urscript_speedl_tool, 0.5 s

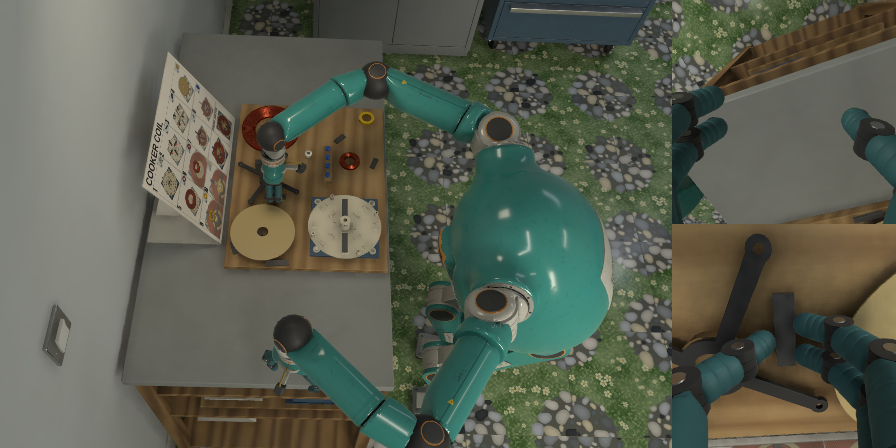R -98 1513 995, 1 100 -2, -2 -2 -100, 12, tips 0 -14 145, 12 14 146, -12 14 146. L -29 1401 455, 0 100 0, -92 0 39, 77, tips 0 48 146, 12 -46 147, -12 -46 147. Base. Camera 1552, 4 86 51, 100 -4 0

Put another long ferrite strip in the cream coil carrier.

speedl(in_tool([0.000, -0.001, 0.012, 0.01, 0.00, -0.01]), a=5) # right
rq_move(245) # right
set_thumb([0.000, 0.011, -0.001]) # right
set_index([0.000, -0.010, -0.001]) # right
set_middle([0.000, -0.012, -0.001]) # right
speedl(in_tool([0.000, 0.000, 0.000, 0.00, 0.00, 0.00]), a=5) # left
rq_move(99) # left
set_thumb([0.000, 0.000, 0.000]) # left
set_index([0.000, 0.000, 0.000]) # left
set_middle([0.000, 0.000, 0.000]) # left
set_base([0.000, 0.000, 0.000])
